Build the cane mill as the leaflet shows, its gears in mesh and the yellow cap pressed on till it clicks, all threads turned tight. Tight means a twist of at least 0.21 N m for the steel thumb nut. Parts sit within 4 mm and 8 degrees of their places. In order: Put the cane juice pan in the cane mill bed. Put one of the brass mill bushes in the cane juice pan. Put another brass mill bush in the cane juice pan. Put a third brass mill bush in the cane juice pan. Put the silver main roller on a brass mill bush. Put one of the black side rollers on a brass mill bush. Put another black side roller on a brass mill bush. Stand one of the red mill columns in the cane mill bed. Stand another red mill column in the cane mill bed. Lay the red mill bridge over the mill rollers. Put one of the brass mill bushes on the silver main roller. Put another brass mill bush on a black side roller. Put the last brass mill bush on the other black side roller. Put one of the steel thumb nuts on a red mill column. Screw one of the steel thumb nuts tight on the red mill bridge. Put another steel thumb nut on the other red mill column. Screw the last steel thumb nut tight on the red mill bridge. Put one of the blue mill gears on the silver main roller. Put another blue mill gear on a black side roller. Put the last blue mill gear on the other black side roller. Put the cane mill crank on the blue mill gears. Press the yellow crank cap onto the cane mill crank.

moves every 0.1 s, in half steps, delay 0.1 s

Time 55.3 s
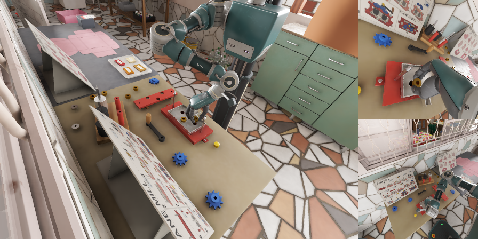C544 R534632393500600501401500487018t516529624i525559626m506564625r490543556l478542550e491565435

R503500492
R503502492
R502506497
R502508501
R502512501499500502500
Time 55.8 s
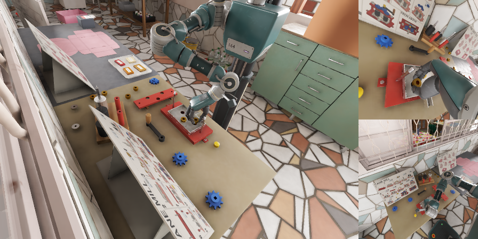C544 R534633391500600500401500487018t516529624i525559626m506564625r490543556l478542550e491565435

R502512501
R503508499
R503504499
hold
hold
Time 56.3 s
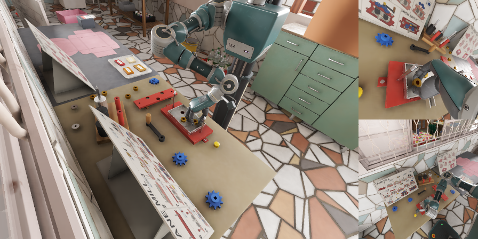C544 R534636391499600499401499487018t516529624i525559626m506564625r490543556l478542550e492567435

hold
R502502501t501508498i499495498m500496498
Rt500499500i500499500m500499500
R502502501i500501500m500501500
Rt500499500i500502500m500502500
Rt500499500i500503500m500503500
R503498499t500498500i500503500m500503500
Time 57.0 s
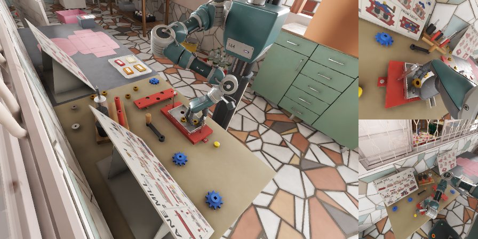C544 R534636391499600499401499487022t515526625i525561626m507566625r490543556l478542550e492567435

R503488499t500494500i499510500m500505500r500499504l500499503
R503478502t500496500m500503500
R503482502t500499500r500498507l501498506
Ri499501500l501499503
Rr499500504
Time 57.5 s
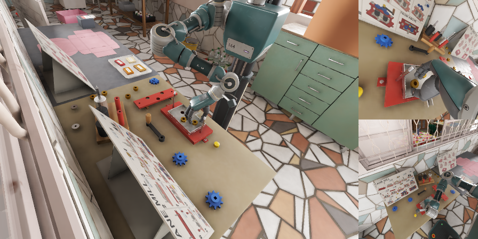C544 R534633391499600499401499487033t515523625i524571626m507570626r490541562l478540555e491566435

Rr500500502l500500502
R500496500t500499500i500501500m500502500r500500502l500500503
R496472502t500494500i500507500m500507500l500500502
R485448509500498500500m500506500r500500502l500500502e480464513
R454442523500496500500t500495500e454434537
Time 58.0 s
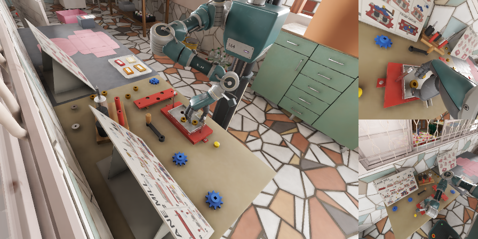C544 R533629391499600499401499487039t515520625i524574626m507575626r490541565l478540558e489562436

R421450537500494500500e435432570
R397472548500492500500e429450599
R391494551500490500500e432468616
R391506551502490501500e441472621
R392508549502490501500
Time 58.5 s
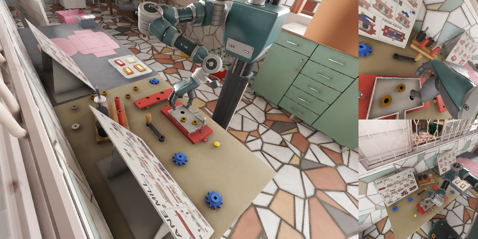C544 R510622402499600499402499480045t515517625i524577626m507577626r490541566l478540559e473550461

R392508549500492500500
R390508548500492500500e474482628
R388508544500490500500e487480620
R388508537500490500500
R386510533499492502500
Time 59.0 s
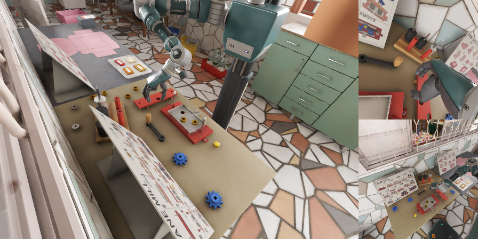C544 R481624415500600500404500471045t515517625i524577626m507577626r490541566l478540559e467546493

R383508529499492502500
R383508526500490500500e509496568
R380508523500490500500e508494550
R381508518499492502500e506500535
R382508517499492502500e504504519
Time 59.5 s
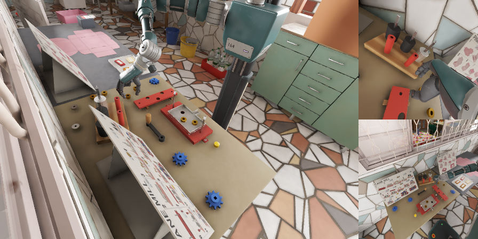C544 R449627422500600500407501463045t515517625i524577626m507577626r490541566l478540559e469545508

R382508517499492502500e502502508
R380506515499490502500e499502494
R383508515499490502500e496504481
R390512512499492502500
R415520509499494502500
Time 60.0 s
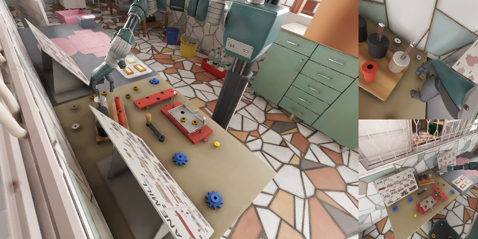C544 R418630426500600500410500456045t515517625i524577626m507577626r490541566l478540559e469546507

R445528505
R476520501
hold
R504500500
hold
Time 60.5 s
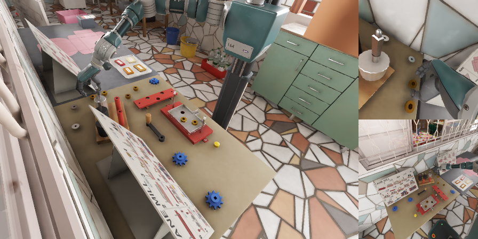C544 R407634427500600500411500454045t515517625i524577626m507577626r490541566l478540559e468548503

hold
hold
R503510499502498501500t500507500i500493500m500494500
R501522498
R501526498503500499500t500507500i500492500m500494500
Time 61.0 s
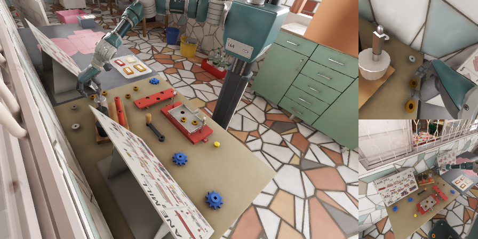C544 R407637427500600501412500453035t515522625i524572626m507572626r490541566l478540559e468549502

R503522499t500505500i500492500m500494500
R504512500t500505500i500492500m500494500
Rt500505500i500492499m500494500
Rt500505499i500492499m500494499
Rt500500499i500497499m500494499
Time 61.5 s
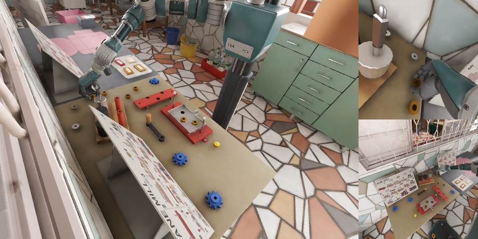C544 R407640427500600501412501453021t515527625i524562626m507564626r490541566l478540559e468551500

Rt500506499i499497499m500498499r500500499
Rt501513497i499495498m499497498r500500497l501500498
Rt502520495i499493498m499495498
Ri499492497m499493497r500500497l501500497
Ri498491497m500492497r500500497
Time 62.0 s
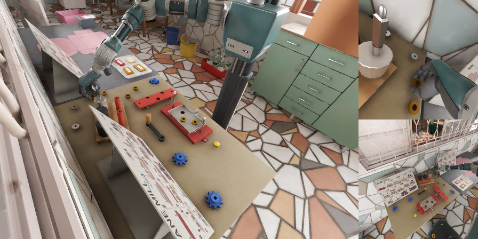C544 R407640427500600501412501453019t515529624i524561626m506564625r490541563l479540557e468551500

Rt501516495l501500498
Rr500500497l500500498
Rl500500498
hold
R503496502r500501497l500501498
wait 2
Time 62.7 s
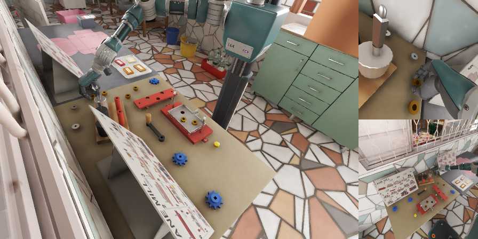C544 R407640427500600501412501453019t515529624i523561625m506564625r490541558l479540553e468551500

Rr499501498l500501498
hold
R506486499
R507462500500498500500
R528440497499488502500
R563430491499470502500
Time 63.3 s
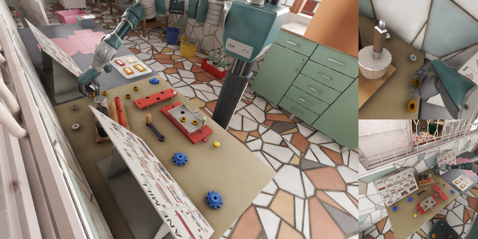C544 R409634427500600501413500451019t515529624i523561625m506564625r490542556l478541551e468548504

R597438487500454500500e511468553
R618452483500444500500e512472551
R629466481500438500500
R632472481501438498500
R632472481501440498500
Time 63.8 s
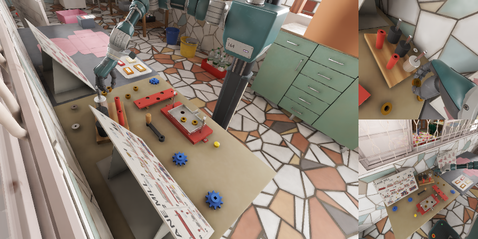C544 R437622423499600501446500416019t515529624i523561625m506564625r490542556l478541551e472543517

R632472481501444498500
R632470481500450500500e505490510
R632470481498456499500
R632472481499464497500
R631472482501472498500
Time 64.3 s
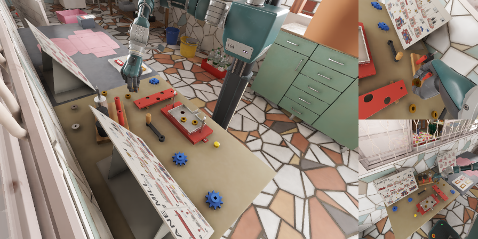C544 R470614418499600500485500401019t515529624i523561625m506564625r490542556l478541551e473541520

R632472481501478498500
R632470481501484498500e490484465
R631472482501486498500e489480450
R629474481500488500500e488480437
R621498483500490500500
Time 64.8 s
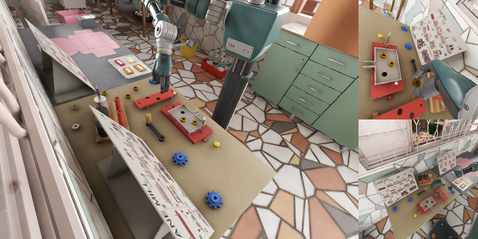C544 R503607412499600500500500400019t515529624i523561625m506564625r490542556l478541551e470537509

R604534484501492498500
R576572490501494498500
R545594493
R522596500498498499500
R509584501e500550486
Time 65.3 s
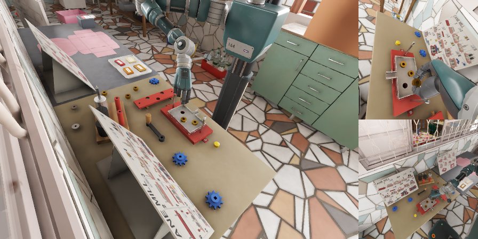C544 R519624409500600501504501400019t515529624i523561625m506564625r490542556l478541551e467548493

R504556500
R503526499
hold
hold
R503504499
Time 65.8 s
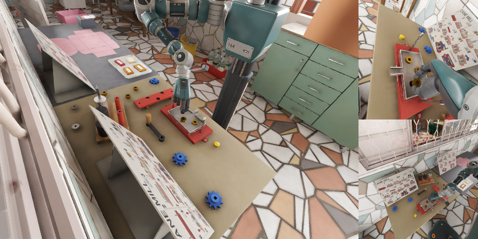C544 R520632410500600500505500400019t515529624i523561625m506564625r490542556l478541551e468553492

R506510499
R506512499502500501500
R503512499
R503510499
R504508500
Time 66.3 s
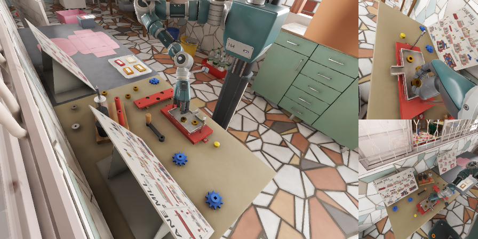C544 R520635409499600501505501400019t515529624i523561625m506564625r490542556l478541551e468555491

R504504500
R502502501
hold
hold
hold
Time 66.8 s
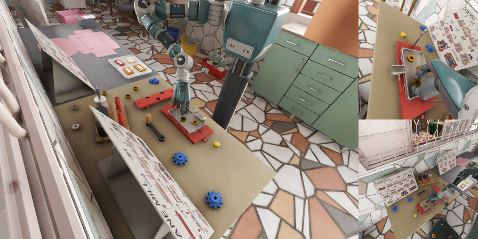C544 R520636410499600501505501400019t515529624i523561625m506564625r490542556l478541551e468555491

hold
hold
R502500501
hold
hold
R503500499
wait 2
R502502501t501508498i499495499m500496498
Rt500501500i500499500m500499500
R503502499t500499500i500501500m500501500
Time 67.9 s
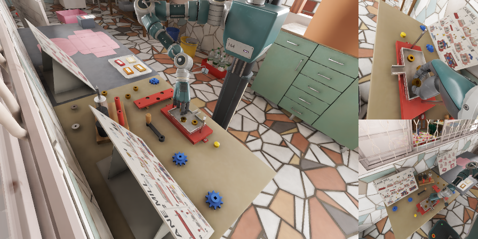C544 R520636410499600501505501400019t515529624i524562626m506564625r490542556l478541551e468555491

Rt500498500i500501500m500502500
Rt500498500i500502500m500502500
R502498501t500498500i500503500m500503500
R502484501t500496500i500509500m500504500r500500503l500500502
R503470499t500498500r500499504l500499503
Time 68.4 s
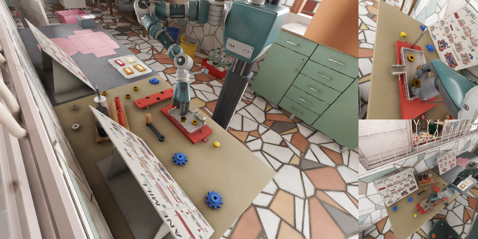C544 R520636410499600501505501400026t515525625i524565626m506567626r490542556l478541551e468555491

R504476500i500505500r500498508l501498506
R504490500i500501500r500499506
Rl500500503
Ri500499500r500500502l500500502
R503496499t500498500i500501500m500502500r500500502l500500502
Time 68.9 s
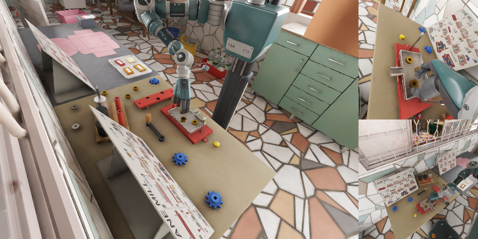C544 R520632410499600501505501400032t515523624i524571626m506570626r490540564l478540557e468553491

R502470501t500492500i500507500m500508500
R502440501t500487500i500513500m500513500
R497408501t500487500i500513500m500513500
R487392499e503420528
R456398498500504500500
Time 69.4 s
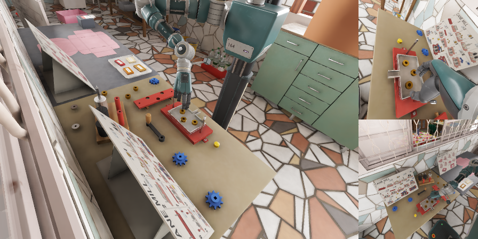C544 R519618410499600500505501400058t515511625i524584626m506584626r490540566l478540559e468542495

R422420495500508500500
R396450495500508500500
R385470494500510500500
R380486494500512500500
R380490491500516500500
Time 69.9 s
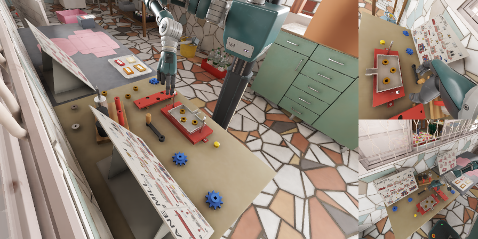C544 R495603409500600500497500400062t515508625i524586626m506586626r490540566l478540559e470535510

R380494491499522502500
R378494493499528502500e503498507
R379494495500536500500
R380492494500542500500
R380494494499546502500
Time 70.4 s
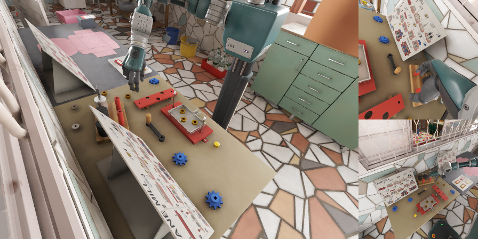C544 R463601407501600500473500404062t515508625i524586626m506586626r490540566l478540559e471535511

R378496493499552502500
R380500494499554502500e493496462
R387512494502552501500e493496452
R413544494502542501500e493508452
R441574495499530502500
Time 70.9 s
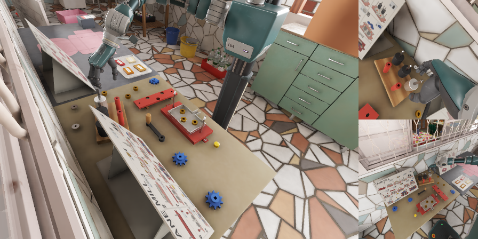C544 R432603406501600500434501425062t515508625i524586626m506586626r490540566l478540559e469535501

R471582498499516502500
R491570499
R503542499501502503500
hold
R506500499499500502500
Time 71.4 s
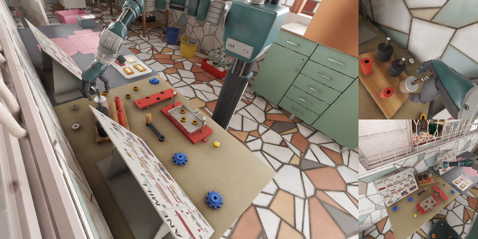C544 R425619405500600500427500432062t515508625i524586626m506586626r490540566l478540559e468541496

hold
hold
R504516498502500501500t500504500i500499500m500497500
R504532498t500507500i500496500m500495500
R504538498m500495500
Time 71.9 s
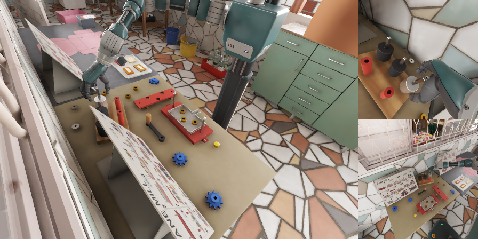C544 R426621405500600501427500432059t515510625i524585626m506584626r490540566l478540559e468542495

R503530499t500504500i500496500m500495500e498512484
R504518500t500504500i500496500m500495500e499506490
Ri500495500m500494500e500498493
Rt500498500i500495500m500494500
Ri500494500m500499500
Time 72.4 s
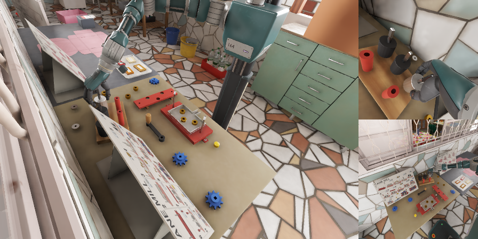C544 R426627405500600501427500432047t515516625i524578626m506577626r490540566l478540559e468543493

Ri500494500
Rt500502500i500498500m500498499
Rt501515498i499493498m500492497r500500499l501500499
Rt502527495i499488497m500486496r500500497l501500497
Rt503533491i498483496m499483495
Rm499483495r500500497
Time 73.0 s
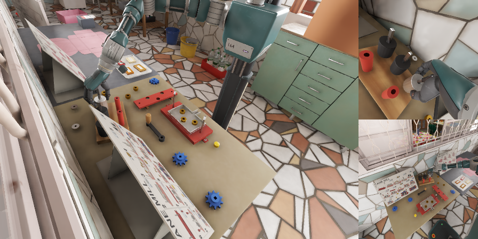C544 R426627405500600501427500432043t515517624i524574625m506575625r490540564l479540557e468543493

Rt503533491i498482496m499482495r500500497l500500498
Rm500481494l500500498
Rr500500497l500501498
hold
R504488500t502524494i498487497m500486496r500501497l500501498
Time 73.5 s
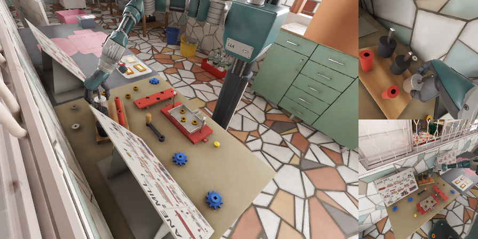C544 R426627405500600501427500432042t515517624i524574625m506574625r490540560l479540554e468543493

R504470500t502523495l500501498
R504442500t502525494i498486497r500501497l500501498
R506410499t502529493i498485497m499484495r500501498l500501498
R510384499t502532491i498483496m499483494
R517374499t503533491i498482496m500482494r500501499
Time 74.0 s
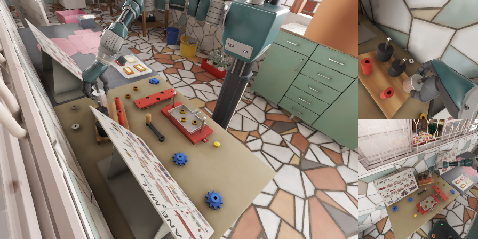C544 R426612405500600501426500432042t515517624i524574626m506574626r490542556l478542551e468538498

R544390495500496500500r500502499e506462516
R584424492502492501500e507464514
R615462489503488499500e506476513
R626490489501488498500e502490504
R625512491500488500500e499502497
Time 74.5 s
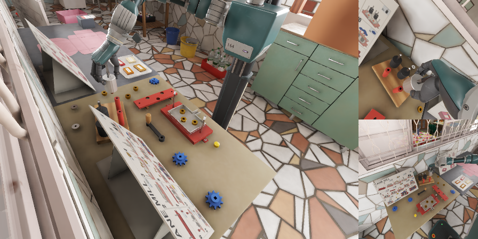C544 R447597403499600501431500427042t515516625i524573626m507574626r490543556l478542551e470531502

R625520491500488500500e498504489
R625522491501488498500e497502479
R626520489501488498500e497500467
R626520489500488500500e497502460
R626520489500488500500e498506448
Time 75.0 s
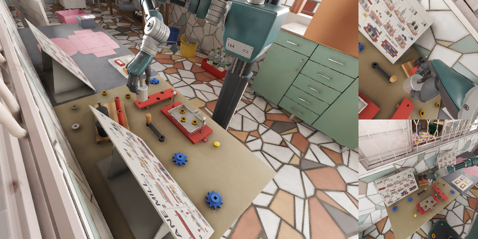C544 R479604400499600501440500420042t515516625i524573626m507573626r490543556l478542551e469531495

R624520490500488500500e500506438
R625520491501488498500t502534490i498483496e502506430
R624520490501488498500e506508421
R621522490501488498500e511514414
R603526493498490499500e516518420
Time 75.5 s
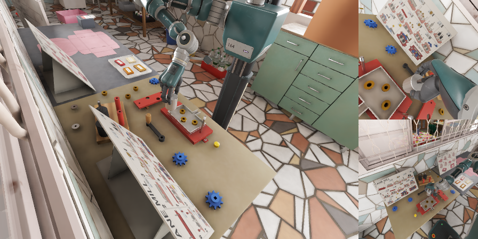C544 R510610397499600501448500414042t515516625i525573626m507574626r490543556l478542551e470534475

R574534496498492499500e513522439
R542526498
R517510499
hold
hold
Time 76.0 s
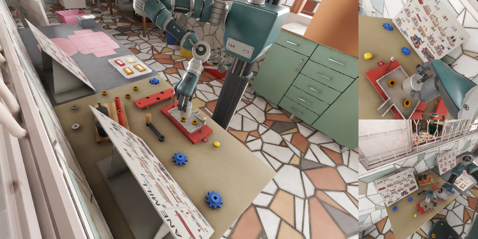C544 R520617396500600500451500413042t515516625i525573626m507574626r490543556l478542551e472538466

hold
R503498499502498501500
R503502499
R504506500
R504508500499500502500
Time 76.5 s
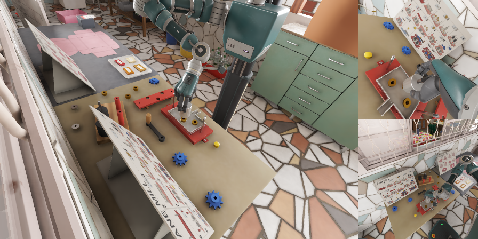C544 R520618396500600501452501412042t515517625i525573626m507574626r490543556l478542551e472539466

R503508499
R502508501
hold
hold
hold
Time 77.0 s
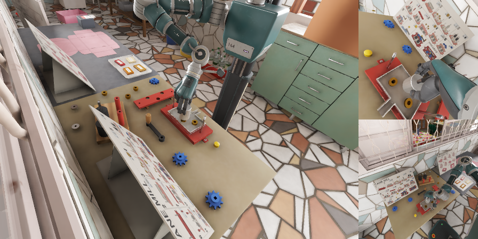C544 R520621396499600500452500412042t515516625i525573626m507574626r490543556l478542551e472541465

hold
hold
R503506499
R503516499
R504512500
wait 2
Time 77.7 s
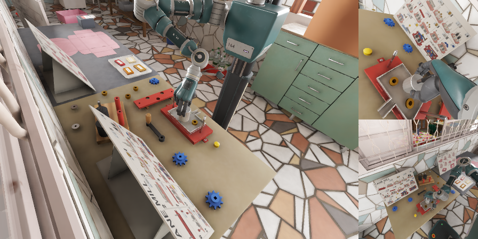C544 R520624396499600500452500412042t515517625i525573626m507574626r490543556l478542551e472543464

hold
hold
hold
R502502501t501518497i498491498m499491497
Rt500499500i500499500m500499500
R502500501i500501500m500501500
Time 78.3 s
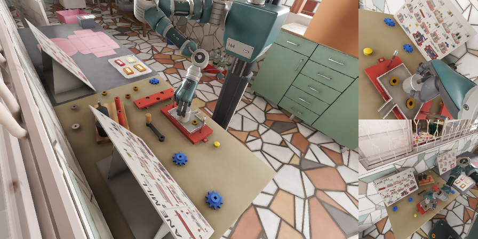C544 R520624396499600500452500412044t515515625i524574626m506574626r490543556l478542551e472544464

Rt500499500i500502500m501502500
Rt500499500i500502500m500502500
Rt500498500i500503500m500503500
Rt500494500i500507500m500507500r500498504l500498503
R503496499t500494499i499509499m500509499l500499503
R503474499r500498507l501498506e500476504
